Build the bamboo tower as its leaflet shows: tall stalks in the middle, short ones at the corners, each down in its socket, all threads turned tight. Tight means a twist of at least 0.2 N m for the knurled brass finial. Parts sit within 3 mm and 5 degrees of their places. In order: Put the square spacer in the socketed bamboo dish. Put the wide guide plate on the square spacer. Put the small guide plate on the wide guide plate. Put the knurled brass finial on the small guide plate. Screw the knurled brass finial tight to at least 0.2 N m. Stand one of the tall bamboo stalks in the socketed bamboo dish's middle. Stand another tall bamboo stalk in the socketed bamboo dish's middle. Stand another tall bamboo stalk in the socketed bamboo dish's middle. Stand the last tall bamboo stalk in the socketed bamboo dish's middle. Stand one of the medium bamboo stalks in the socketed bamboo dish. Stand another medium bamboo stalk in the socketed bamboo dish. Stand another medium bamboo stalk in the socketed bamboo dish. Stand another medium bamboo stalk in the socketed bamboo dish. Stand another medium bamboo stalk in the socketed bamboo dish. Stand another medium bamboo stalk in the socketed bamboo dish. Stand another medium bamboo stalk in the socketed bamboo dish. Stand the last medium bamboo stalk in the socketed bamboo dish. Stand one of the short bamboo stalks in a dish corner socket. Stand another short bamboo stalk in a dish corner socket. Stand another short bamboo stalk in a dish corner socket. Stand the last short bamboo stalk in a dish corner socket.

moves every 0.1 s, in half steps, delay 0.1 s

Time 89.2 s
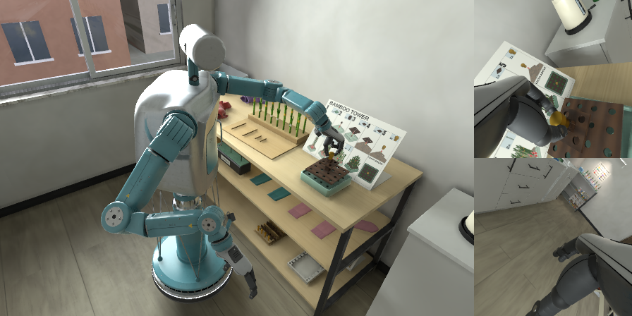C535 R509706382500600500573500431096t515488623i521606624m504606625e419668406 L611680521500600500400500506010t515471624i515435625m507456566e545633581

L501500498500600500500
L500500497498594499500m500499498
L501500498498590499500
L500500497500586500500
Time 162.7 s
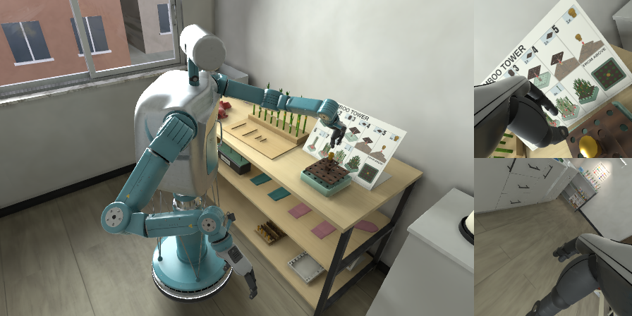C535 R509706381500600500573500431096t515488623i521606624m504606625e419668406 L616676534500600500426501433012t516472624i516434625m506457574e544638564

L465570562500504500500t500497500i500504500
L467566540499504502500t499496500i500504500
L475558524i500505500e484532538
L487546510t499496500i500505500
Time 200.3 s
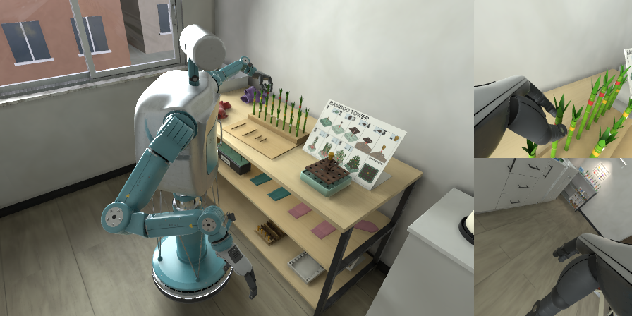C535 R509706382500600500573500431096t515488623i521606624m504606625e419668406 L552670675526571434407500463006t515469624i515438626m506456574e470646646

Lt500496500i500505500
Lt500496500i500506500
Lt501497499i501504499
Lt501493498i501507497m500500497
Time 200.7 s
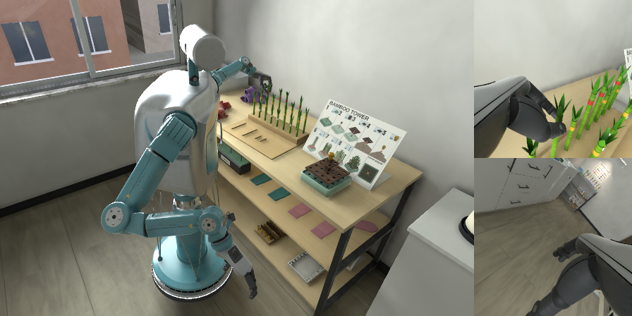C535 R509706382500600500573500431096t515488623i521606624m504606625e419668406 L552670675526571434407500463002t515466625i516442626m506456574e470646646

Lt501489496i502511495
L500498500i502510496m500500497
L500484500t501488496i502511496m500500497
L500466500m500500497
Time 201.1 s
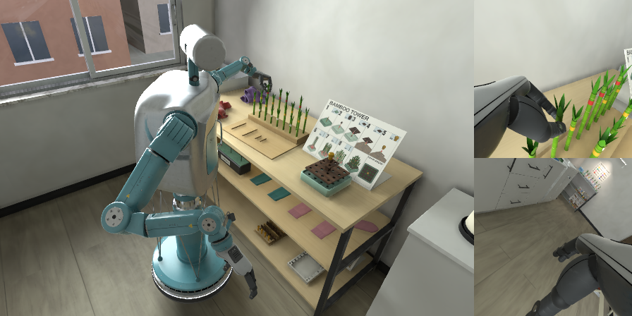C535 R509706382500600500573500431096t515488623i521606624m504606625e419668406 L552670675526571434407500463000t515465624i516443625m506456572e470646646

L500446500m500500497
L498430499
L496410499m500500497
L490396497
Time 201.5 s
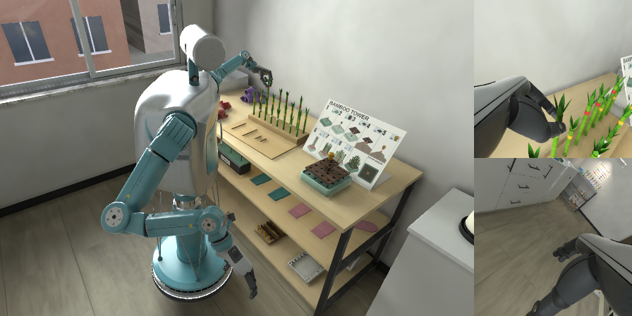C535 R509706382500600500573500431096t515488623i521606624m504606625e419668406 L552659675527571434407500463000t515465624i516443625m506456568e470643647

L484390492
L480392483m500500497
L472398471e498474506
L459408458499502502500
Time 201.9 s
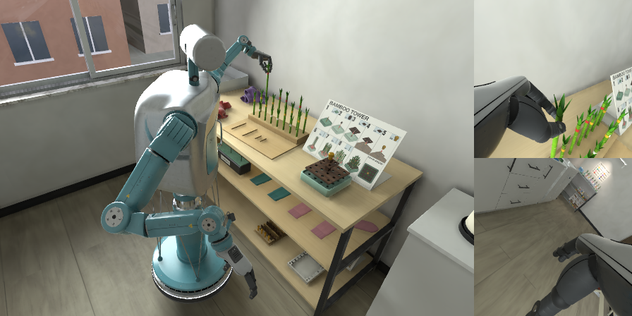C535 R509706382500600500573500431096t515488623i521606624m504606625e419668406 L549639674527571435407500463000t515465624i516443625m507456566e472637648

L446432440m500499498
L443454424
L458474406
L481482394498504499500
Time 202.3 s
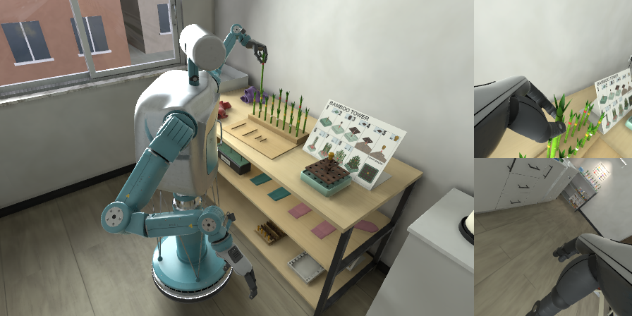C535 R509706382500600500573500431096t515488623i521606624m504606625e419667406 L538621661526571435407500463001t515465624i516443625m507455563e468638648

L504486389e485522493
L518484388e494506498
L528478391e506494502
L535474394497504500500e518480507
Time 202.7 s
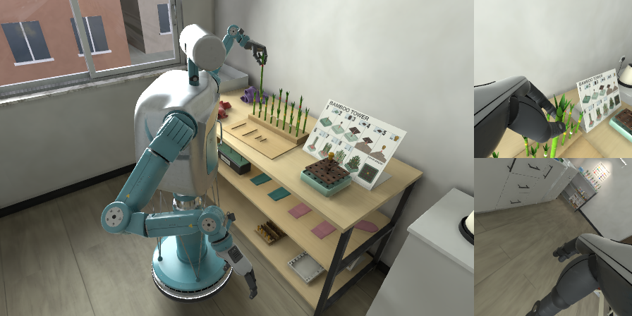C535 R509706382499600500573500431096t515488623i521606624m504606625e419668406 L538617638526571435407500463001t515465624i516443625m507455563e464643646

L541470397
L547470399
L553472401498502499500
L558476405
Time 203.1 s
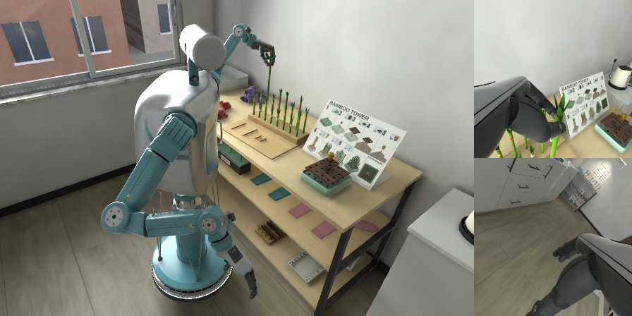C535 R509706382499600500573500431096t515488623i521606624m504606625e419668406 L546611616525571434406500465001t515465624i516443625m507455563e470637648

L562480409500502500500
L565486409500504500500
L567492407
L564496407
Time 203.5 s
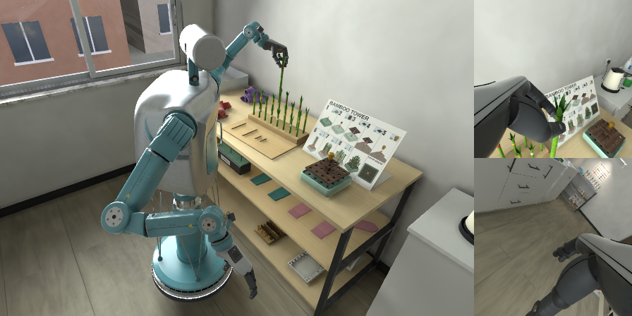C535 R509706382499600500573500431096t515488623i521606624m504606625e419668406 L559607597523571434406499467001t515465624i516443625m507455563e480624649

L561498405
L559500404498502499500
L559506404e568446468
L559510404
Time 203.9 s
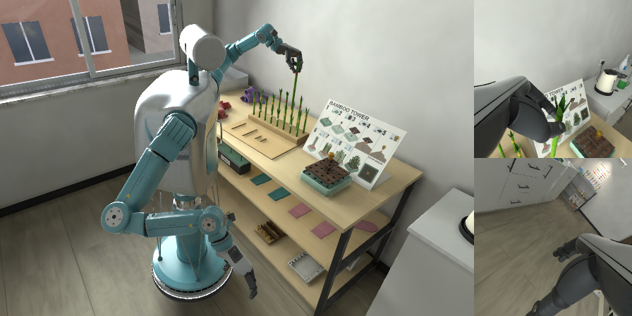C535 R509706382499600499573500431096t515488623i521606624m504606625e419668406 L573607576522571433405499468001t515465624i516443625m507455563e493610646

L559516404500500497500
L556518404
L555524405498500499500
L555528405498502499500e571474437
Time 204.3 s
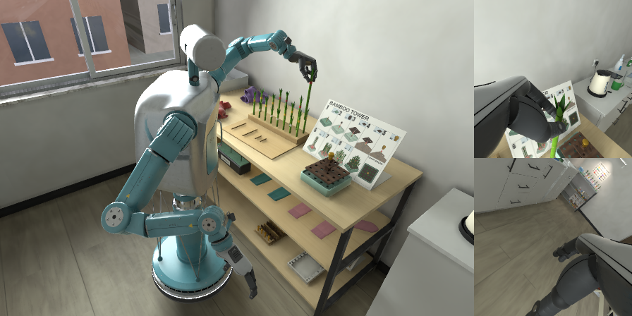C535 R509706382499600500573500431096t515488623i521606624m504606625e419668406 L585610556522571433405500469001t515465624i516443625m507455563e508599636

L555530405e570482431
L552534406e567486426
L552540408e561494426
L551546413
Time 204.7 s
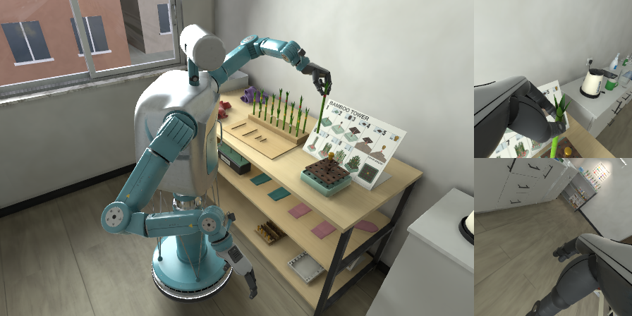C535 R509706382499600499573500431096t515488623i521606624m504606625e419668406 L596616535521571433405499470001t515465624i516443625m507455563e523594621

L549556421501500498500
L546562435
L536564457498500499500e528512453
L522560479498500499500t503488497e517512473
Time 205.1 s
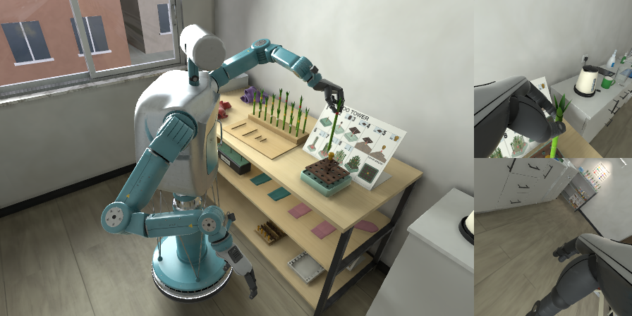C535 R509706382499600500573500431096t515488623i521606624m504606625e419668406 L606628518520571433404500471001t515465624i516443625m507455563e534596606

L511546496
L504532501
L502520501
L500512500
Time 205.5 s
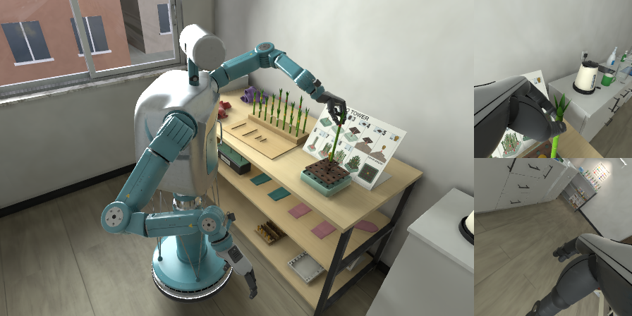C535 R509706382499600500573500431096t515488623i521606624m504606625e419667406 L609638515520571432404500471001t516465625i516443625m507455563e537598603

hold
hold
hold
L500502500
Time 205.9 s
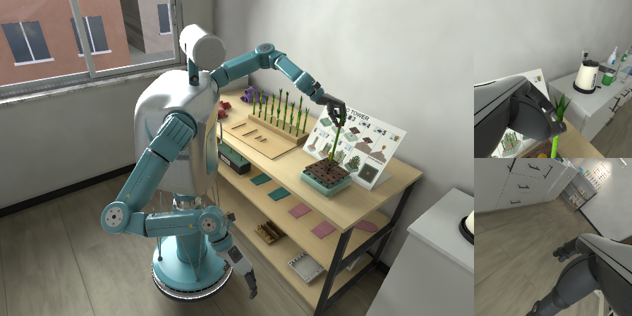C535 R509706382500600500573500431096t515488623i521606624m504606625e419668406 L609639515521571432404500471001t516465625i516443625m507455563e537599603

L500504500
hold
hold
Lt500488496
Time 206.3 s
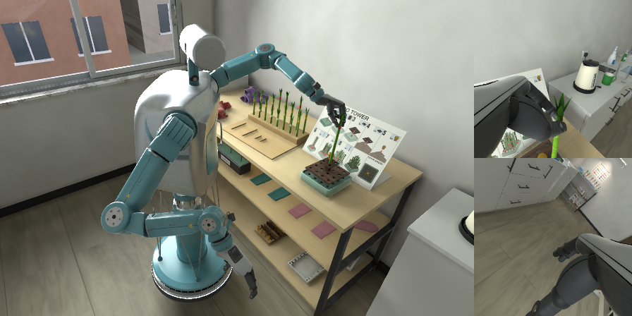C535 R509706382499600500573500431096t515488623i521606624m504606625e419668406 L609640515521571432404500471001t517465625i516443625m507455563e537599603

hold
hold
L499502502500500497500
L496504502501500496500
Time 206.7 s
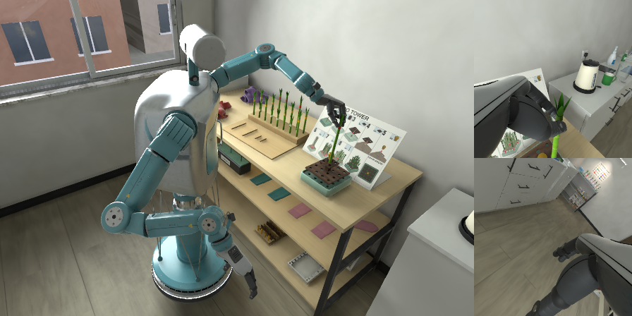C535 R509706382500600500573500431096t515488623i521606624m504606625e419668406 L609640515521571432404500471001t516465625i516443625m507455563e537599603

L493506502502500494500
L494506501502500494500
L497508500501500496500
L499508502
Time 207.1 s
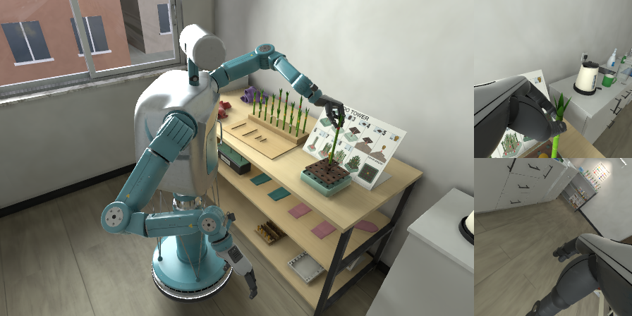C535 R509706382500600500573500431096t515488623i521606624m504606625e419668406 L608641515523571433404504471001t516465625i516443625m507455563e537600603

L500508500
L500508500
L500506500
L500506500
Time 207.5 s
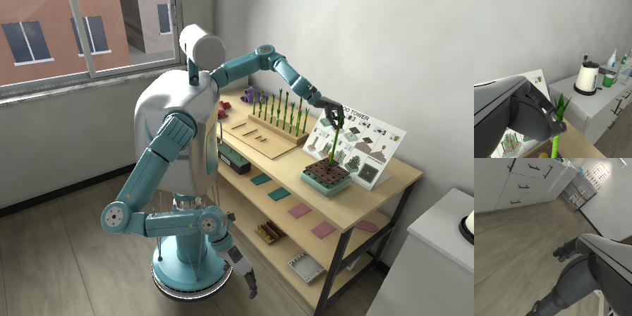C535 R509706382500600500573500431096t515488623i521606624m504606625e419668406 L608643515524570433404505471001t516465625i516443625m507455563e538601604

L500506500
L500508500
L500500500
hold
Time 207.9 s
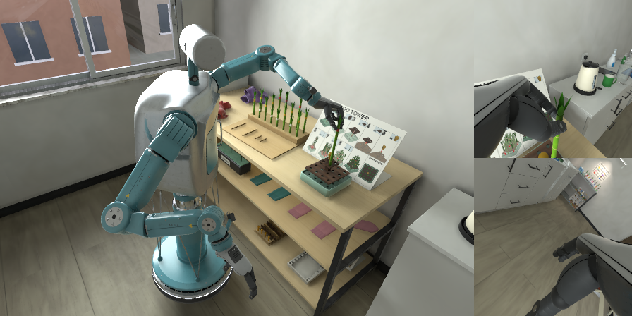C535 R508706382500600500573500431096t515488623i521606624m504606625e419667406 L608643515524570433404505471001t517465624i516443625m507455563e538601604

hold
hold
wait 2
L502490501
L500482500t499488496
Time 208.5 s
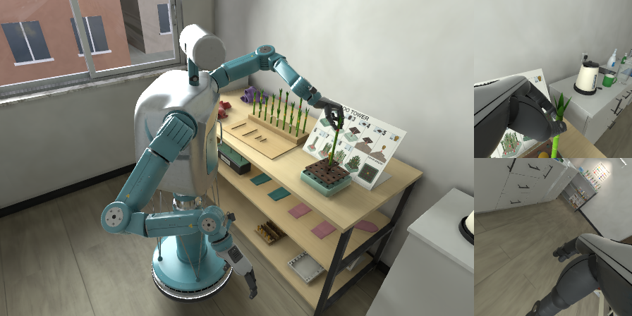C535 R509706382500600500573500431096t515488623i521606624m504606625e419668406 L608643516524570433404505471001t516465624i516443625m507455563e538601604

L500484500
hold
hold
hold
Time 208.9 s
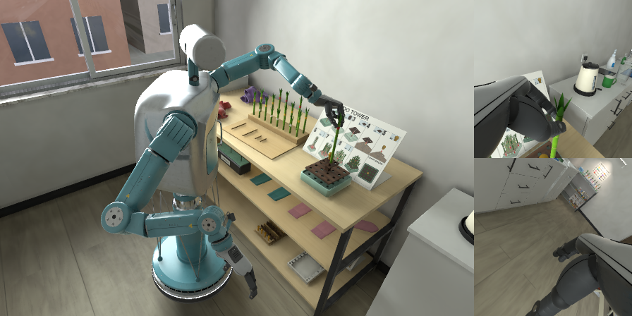C535 R509706382500600500573500431096t515488623i521606624m504606625e419668406 L608641516524570433404505471001t516465624i516443625m507455563e537600604

L500500500499500502500
L500500500497500503500
L500500500497500503500
L501500498497500503500
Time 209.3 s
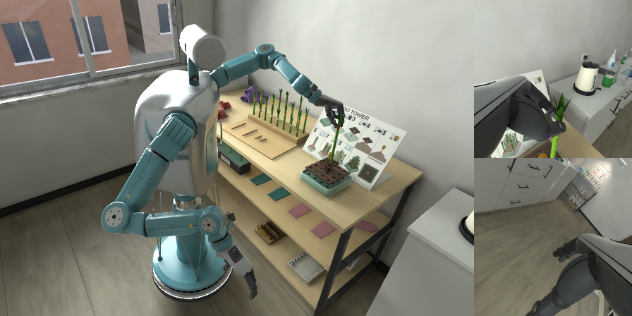C535 R509706382500600500573500431096t515488623i521606624m504606625e419668406 L608641516523570432404503471001t516465624i516443625m507455563e537600604

hold
hold
hold
hold
L497502500
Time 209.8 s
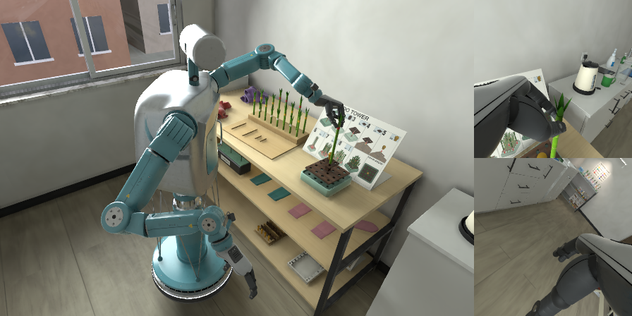C535 R509706382500600500573500431096t515488623i521606624m504606625e419668406 L608641515522570432404502471001t516465624i516443625m507455563e537600604

L497506500
L497508500
L500508500
L500506500
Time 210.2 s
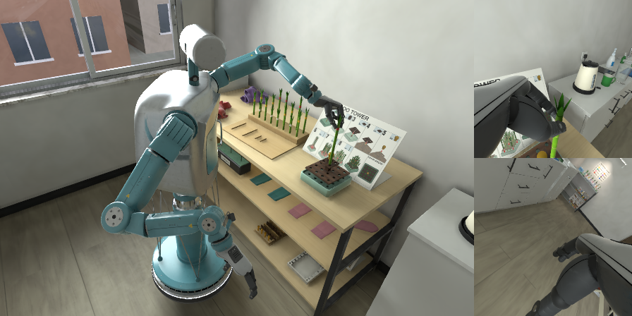C535 R509706382500600500573500431096t515488623i521606624m504606625e419668406 L608642515522570432404502471001t516465624i516443625m507455563e537600604

L500506500
L500506500
L500506500
L500506500
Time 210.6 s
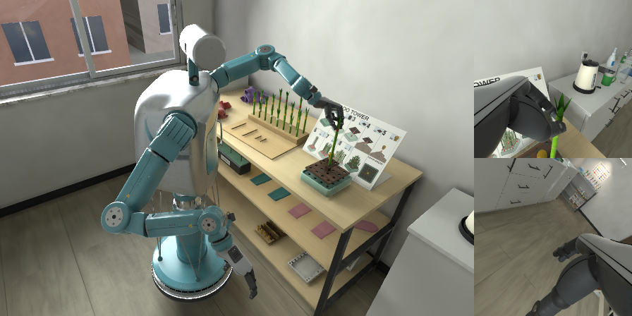C535 R509706382500600500573500431096t515488623i521606624m504606625e419668406 L608643515522570432404502471001t516465624i516443625m507455563e537601604

L500508500
L500510500
L500510500
L500512500
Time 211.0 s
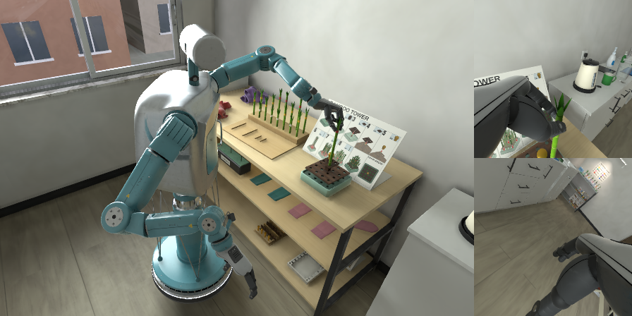C535 R509706382500600500573500431096t515488623i521606624m504606625e419668406 L608645515522570432404502471001t516465624i516443625m507455563e538602604

L500512500e500496497
L500512500e501496496
L500510500e500496497
L500512500e501498496
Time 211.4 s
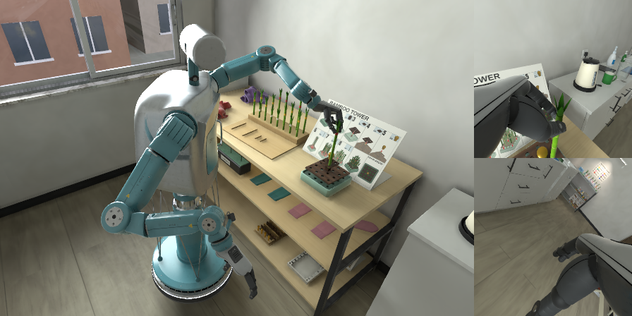C535 R509706382499600500573500431096t515488623i521606624m504606625e419667406 L608647515522570432404502471001t516465624i516443625m507455563e538602603

L500512500
L501510498
L500512500
L500512500
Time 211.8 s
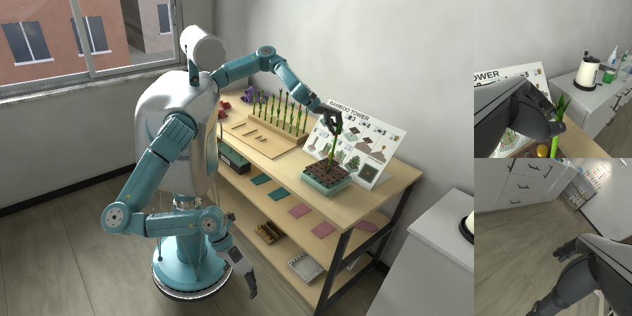C535 R509706382500600500573500431096t515488623i521606624m504606625e419668406 L608650515522570432404502471001t516465624i516443625m507455563e538602603

L500512500
L500512500
L500512500
L500512500
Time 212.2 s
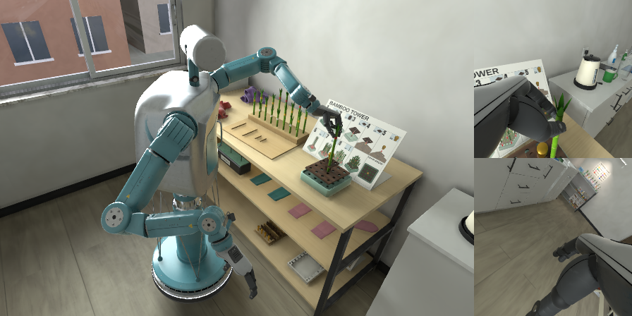C535 R509706382500600500573500431096t515488623i521606624m504606625e419668406 L608652515522570432404502471001t516465624i516443625m507455563e539603603

L500512500
L500512500
L500512500
L500514500
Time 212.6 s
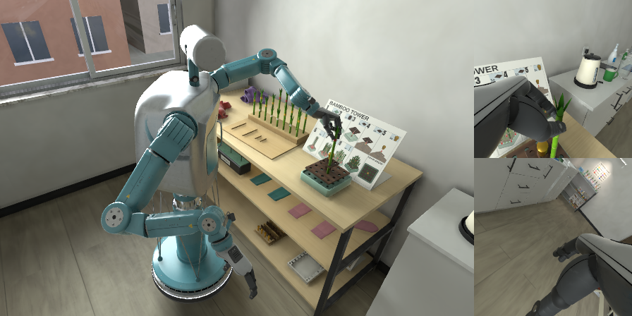C535 R509706382500600500573500431096t515488623i521606624m504606625e419668406 L608655515522570432404502471001t516465624i516443625m507455563e539605603

L500514500
L500514500
L500512500
L500514500e501498496
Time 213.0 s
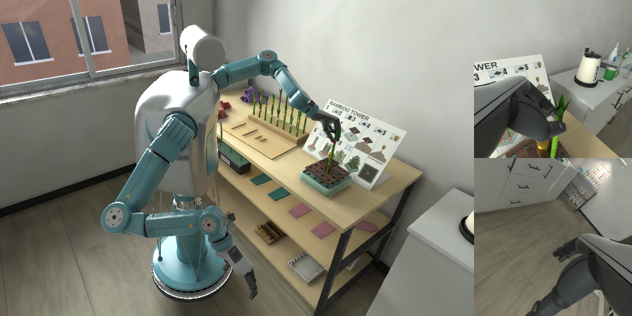C535 R509706382500600500573500431096t515488623i521606624m504606625e419668406 L608658515522570432404502471001t516465624i516443625m507455563e540607603

L500514500
L500512500
L500516500
L502512501e502500494
